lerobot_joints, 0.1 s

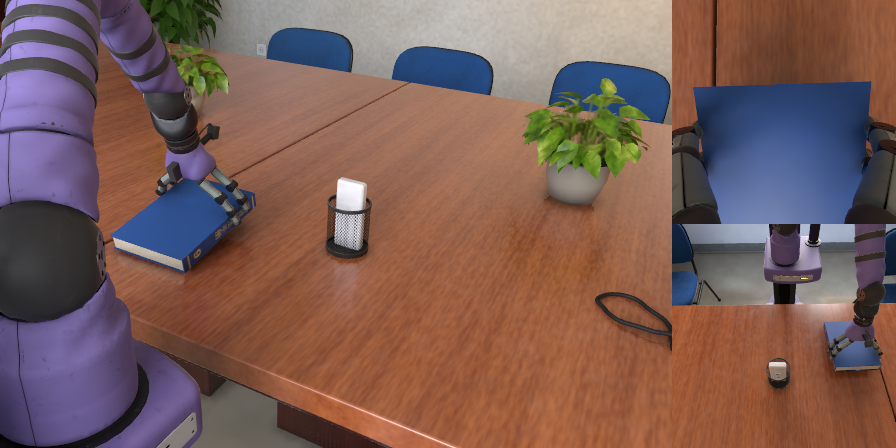R joints -41 42 -18 100 9 21 111, 595 247 808, 34 3 -94, 2 -100 -2, 126, tips 18 -87 138, 18 87 138, -18 88 137, -18 -89 136. Torso joints 474. Camera -256 -461 1322, 80 39 -45, 46 -89 5
{"j1.pos": -40.8, "j2.pos": 42.5, "j3.pos": -17.5, "j4.pos": 99.8, "j5.pos": 9.0, "j6.pos": 20.8, "j7.pos": 111.0, "grip.pos": 100, "thumb_x.pos": 18.5, "thumb_y.pos": -87.3, "thumb_z.pos": 137.8, "index_x.pos": 18.4, "index_y.pos": 86.9, "index_z.pos": 137.9, "middle_x.pos": -18.4, "middle_y.pos": 88.1, "middle_z.pos": 136.7, "ring_x.pos": -18.4, "ring_y.pos": -88.9, "ring_z.pos": 136.3, "t1.pos": 473.5}

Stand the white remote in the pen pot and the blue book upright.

{"j1.pos": -43.6, "j2.pos": 37.2, "j3.pos": -20.4, "j4.pos": 106.0, "j5.pos": 7.6, "j6.pos": 12.2, "j7.pos": 110.8, "grip.pos": 100, "thumb_x.pos": 18.4, "thumb_y.pos": -57.4, "thumb_z.pos": 148.2, "index_x.pos": 18.4, "index_y.pos": 42.2, "index_z.pos": 149.6, "middle_x.pos": -18.4, "middle_y.pos": 50.9, "middle_z.pos": 148.8, "ring_x.pos": -18.4, "ring_y.pos": -52.1, "ring_z.pos": 148.3, "t1.pos": 473.9}
